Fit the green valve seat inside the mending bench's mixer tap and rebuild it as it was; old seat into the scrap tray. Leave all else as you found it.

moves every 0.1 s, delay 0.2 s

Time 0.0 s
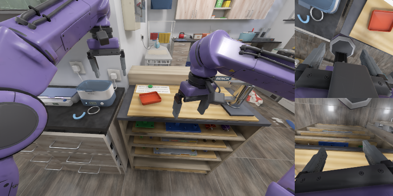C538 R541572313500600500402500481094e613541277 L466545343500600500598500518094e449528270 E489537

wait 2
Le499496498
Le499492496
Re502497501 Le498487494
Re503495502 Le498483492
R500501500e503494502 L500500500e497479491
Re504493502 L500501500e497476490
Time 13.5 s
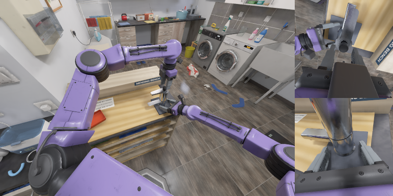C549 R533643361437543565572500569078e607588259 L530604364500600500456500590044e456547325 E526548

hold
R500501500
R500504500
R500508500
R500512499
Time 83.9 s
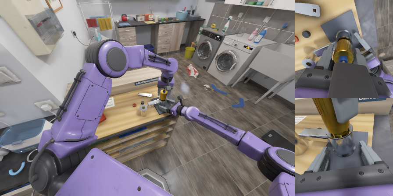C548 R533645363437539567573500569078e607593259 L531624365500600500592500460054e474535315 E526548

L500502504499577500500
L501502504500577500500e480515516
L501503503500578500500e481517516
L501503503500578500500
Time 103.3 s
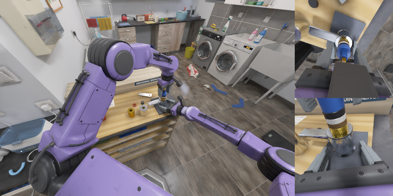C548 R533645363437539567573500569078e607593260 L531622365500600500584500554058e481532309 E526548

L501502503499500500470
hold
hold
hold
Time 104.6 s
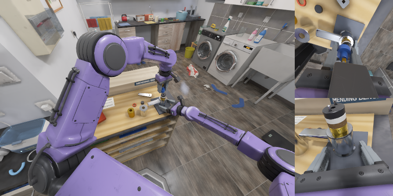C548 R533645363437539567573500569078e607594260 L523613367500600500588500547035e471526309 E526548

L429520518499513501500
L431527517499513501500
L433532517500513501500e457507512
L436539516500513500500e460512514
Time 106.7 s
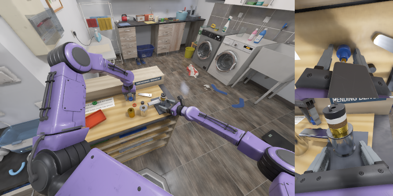C548 R533645363437539567573500569078e607593259 L470651378500600500600500506054e443540323 E526548

L501491502
L501478502
L502461503499500500500
L508448501499501500500
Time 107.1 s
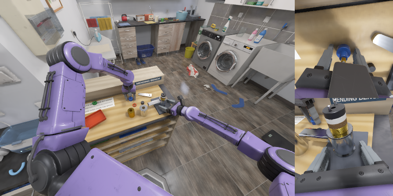C548 R533645363437539567573500569078e607593259 L470648378500600500600500507054e442538322 E526548

L520440499499502500500
L534441495499503500500e508474480
L547446493499503501500e516478483
L557454491499503501500
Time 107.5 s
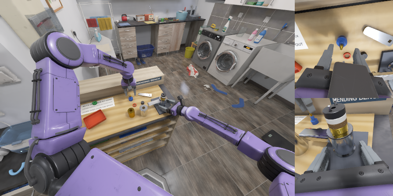C548 R533645363437539567573500569078e608593260 L474631377501600500600499505054e442530316 E526548

L564462490499503500500
L568470489499503500500
L571476488500503500500
L573483487500503500500
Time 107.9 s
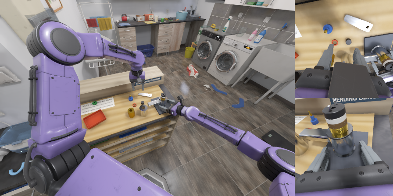C548 R533645363437539567573500569078e607593260 L495616373500600500600500501054e451525312 E526548

L575489487500503500500
L574498487499504500500
L571509488e543518503
L559523490499503499500
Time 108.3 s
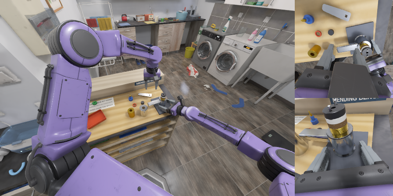C548 R533645363437539567573500569078e607593260 L515611369499600500600501499054e465526311 E526548

L541536494
L522541498500502499500
L509538501
L503528503
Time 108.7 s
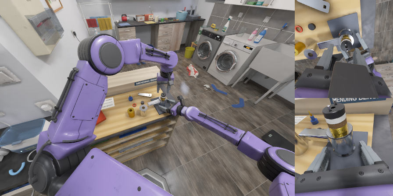C548 R533645363437539567573500569078e607593260 L530621365500600500600500496054e475532313 E526548

L501518503
hold
hold
hold
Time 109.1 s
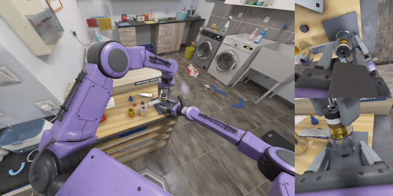C548 R533645363437539567573500569078e607593260 L531626365500600500600500495054e477535314 E526548

L500502503
hold
L500502503499500500473
hold
hold
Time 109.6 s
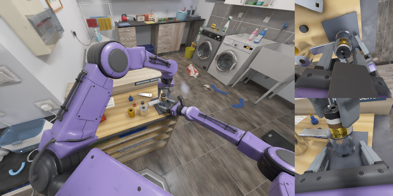C548 R533645363437539567573500569078e607593260 L531626365500600500600500495052e476535314 E526548

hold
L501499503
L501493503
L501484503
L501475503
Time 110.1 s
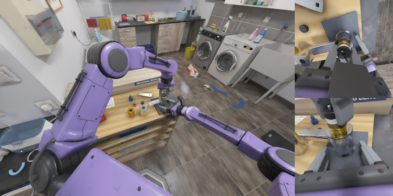C548 R533645363437539567573500569078e607593260 L531626365500600500600500495035e476535314 E526548

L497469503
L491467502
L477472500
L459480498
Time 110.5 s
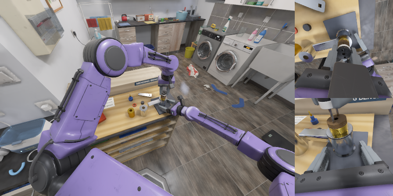C548 R533645363437539567573500569078e607594260 L530618365500600500600500495035e474531312 E526548

L443490496e455474489
L432499494e449476489
L428508493e447481489
L428515493e449485490
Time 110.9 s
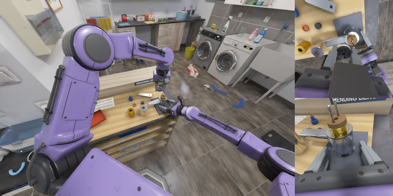C548 R533645363437539567573500569078e607594260 L518611364501600500600499495035e462523308 E526548

L429521492e452490491
L430525493e454494492
L432530493e458498493
L434534493e461502495
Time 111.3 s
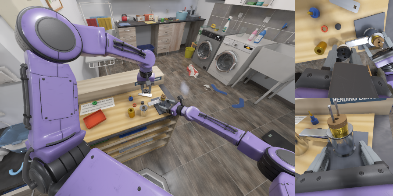C548 R533645363437539567573500569078e607594260 L496615361501600500600499495035e447519305 E526548

L437540493e465506498
L441545494e470509502
L447552495e477514509
L456557496e484518515
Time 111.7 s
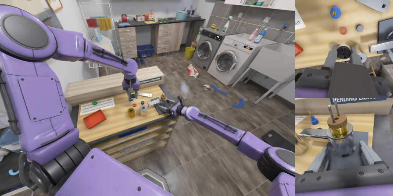C548 R533645363437539567573500569078e607594260 L475625358501600500600499495035e435520304 E526548

L467557498e492520520
L479552499e499520521
L489541501e503517518
L495529501e504512513
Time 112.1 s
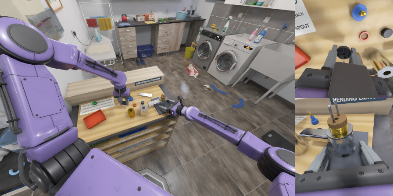C548 R533645363437539567573500569078e608593259 L461642356501600499600499495035e431526310 E526548

L499517502e504508508
L500509502e502503504
Le501501501
hold
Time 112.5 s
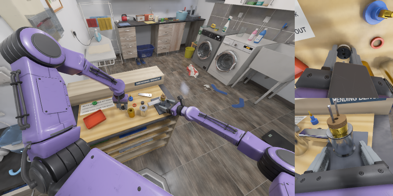C548 R533645363437539567573500569078e607594259 L459651355500600500600500495035e432529313 E526548

hold
L501503503500500500519
hold
hold
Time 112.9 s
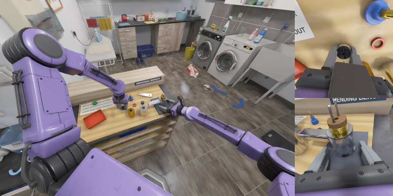C548 R533645363437539567573500569078e607593260 L459651355500600500600500495046e432529313 E526548

hold
L501498502
L501492503
L504480503
L510465504
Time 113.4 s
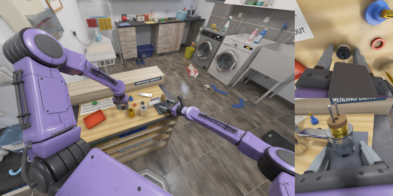C548 R533645363437539567573500569078e607593259 L459650355500600500600500495054e432529313 E526548

L520454505e499480479
L531447507e505480480
L542448508e512483485
L551451510e521486490
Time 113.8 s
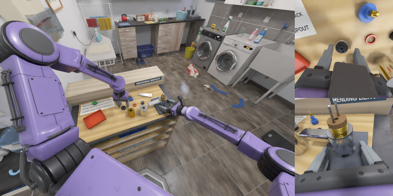C548 R533645363437539567573500569078e607594260 L464637356500600501600500495054e432523307 E526548

L557457510e528490495
L562462511e533494500
L565468511499500500500e537498504
L568473512e540501507
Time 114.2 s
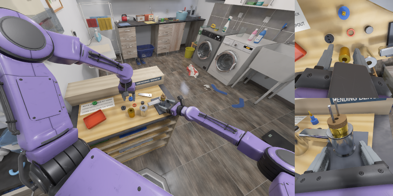C548 R533645363437539567573500569078e607593260 L477624358500600501600500495054e439519304 E526548

L570478512e543505508
L572482512e546509509
L573488512e548514510
L573494512e550519512
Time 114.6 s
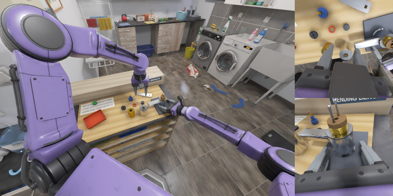C548 R533645363437539567573500569078e607593260 L498615361500600500600500495054e452520306 E526548

L571504512
L565516511
L551530509
L533542507
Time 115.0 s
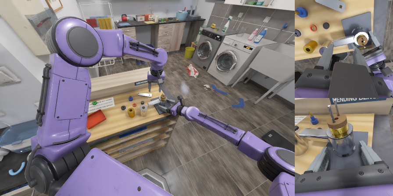C548 R533645363437539567573500569078e607593260 L520612364499600500600501495054e468527310 E526548

L517545506
L506540505
L501529504
hold
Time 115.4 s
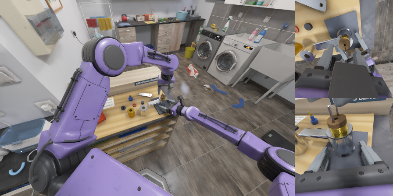C548 R533645363437539567573500569078e607593260 L531623365500600499600500495054e476535314 E526548

L500509503
hold
hold
hold
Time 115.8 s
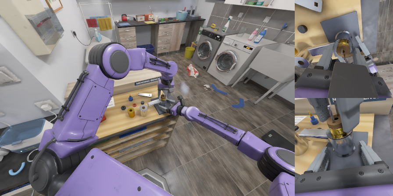C548 R533645363437539567573500569078e607593260 L531628365500600500600500495054e477536314 E526548

L500502503500500500473
hold
hold
hold
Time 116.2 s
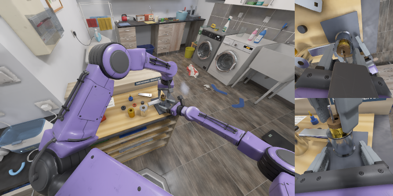C548 R533645363437539567573500569078e607593260 L531629365500600500600500495034e477536314 E526548

L501501503
L501495503
L501487503
L501476503
L501465503
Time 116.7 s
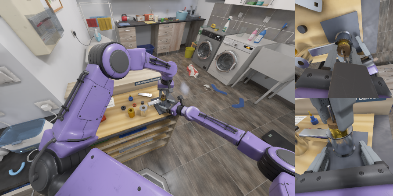C548 R533645363437539567573500569078e607593259 L531628364500600499600500495034e477536314 E526548

L500458503
L497451502
L484453499501499500500e479476489
L467461493500498501500
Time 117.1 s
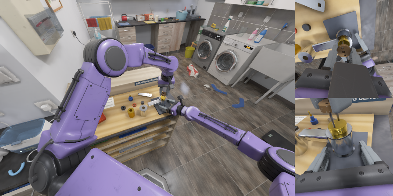C548 R533645363437539567573500569078e607593259 L530615365501600500600499495034e475531311 E526548

L448484488499497501500
L435494486499496501500
L428501484498496500500
L426502482
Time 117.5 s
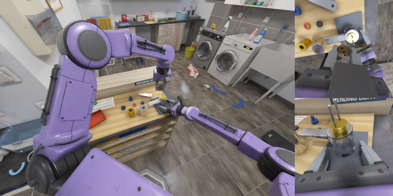C548 R533645363437539567573500569078e607593260 L518608362500600501600500498034e463522307 E526548

L425505481498497501500
L425507481499497501500e446485476
L425510481499496501500e447489475
L427511481499496501500e448493474
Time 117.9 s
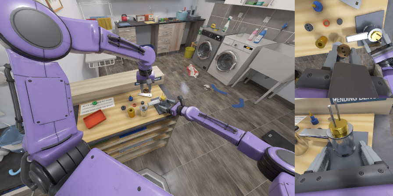C548 R533645363437539567573500569078e607594260 L492608355501600501600499502034e446515299 E526548

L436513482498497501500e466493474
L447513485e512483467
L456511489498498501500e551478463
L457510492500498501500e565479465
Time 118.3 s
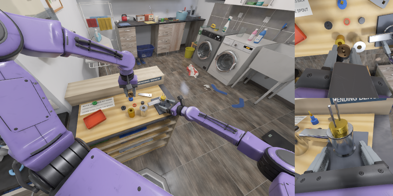C548 R533645363437539567573500569078e608594259 L473611348501600499600499505034e435512291 E526548

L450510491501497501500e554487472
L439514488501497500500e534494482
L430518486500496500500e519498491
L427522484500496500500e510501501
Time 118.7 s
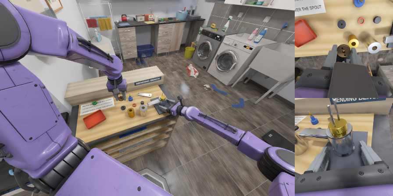C548 R532645363437539567573500569078e607594260 L456615344501600500600500508035e451507282 E526548

L429525483e506503510
L432529483500497501500e504506519
L434533483499497502500e496510528
L437539484499497502500e483513533
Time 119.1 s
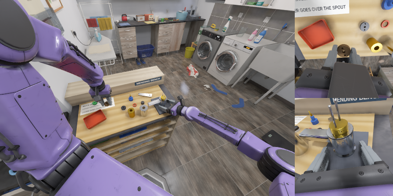C548 R533645363437539567573500569078e607594260 L437621339501600500599499511034e454507283 E526548

L444546487499497502500e471516536
L456549490499497501500e465519535
L472544494e470518530
L486534498
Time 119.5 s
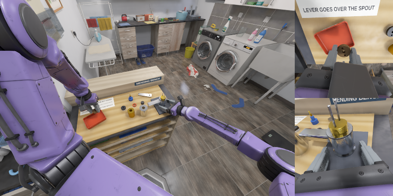C548 R533645363437539567573500569078e608594259 L419633334501600500599499515034e447511293 E526548

L496521501
hold
hold
hold
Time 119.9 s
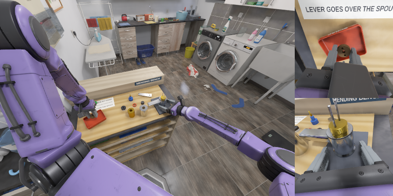C548 R533645363437539567573500569078e607594259 L415641333500600500599500516034e441515299 E526548

hold
L501507502
L501513502
L501520502
L500523503
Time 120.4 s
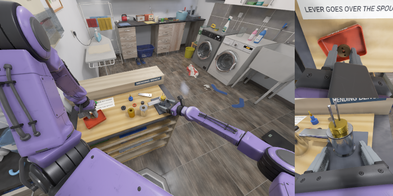C548 R533645363437539567573500569078e607594260 L415642333500600500599500516034e440516300 E526548

L500520503
L500516503
hold
hold
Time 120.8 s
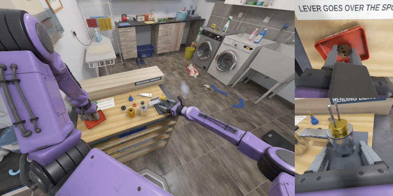C548 R533645363437539567573500569078e607593259 L415648333500600500599500516034e438519304 E526548

hold
hold
L501502503500500500520
hold
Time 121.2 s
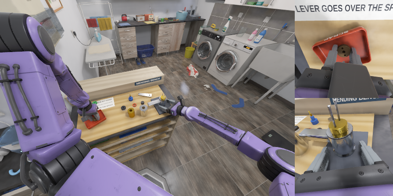C548 R533645363437539567573500569078e607594260 L415650333500600500599500516034e437520304 E526548

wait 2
L501500502
L501495502
L501489503
L500479505499498500500
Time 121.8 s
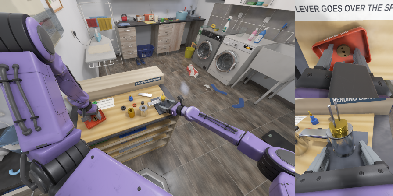C548 R533645363437539567573500569078e607594260 L415650333500600500599500516054e437519304 E526548

L498472510500497500500
L492470523500495500500
L486473538500493500500
L480481552499492500500
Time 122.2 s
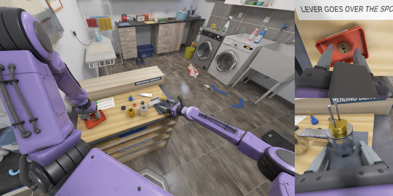C548 R533645363437539567573500569078e607594260 L414643334500600500598500518054e440516300 E526548

L477489561499492500500
L476499564499492501500
L476506564500491501500
L478515558500491501500
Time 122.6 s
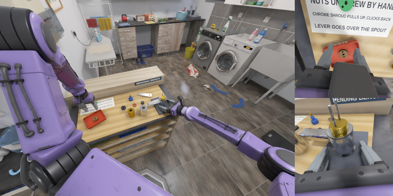C548 R533645363437539567573500569078e607593260 L408637349500600500597500526054e440520306 E526548

L482522550500492500500
L487525535500494500500
L493524521501496500500
hold
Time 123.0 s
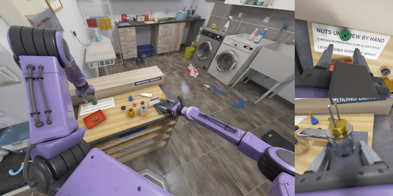C548 R533645363437539567573500569078e607594259 L401640365500600499594500534054e437531316 E526548

hold
L501504503
hold
hold
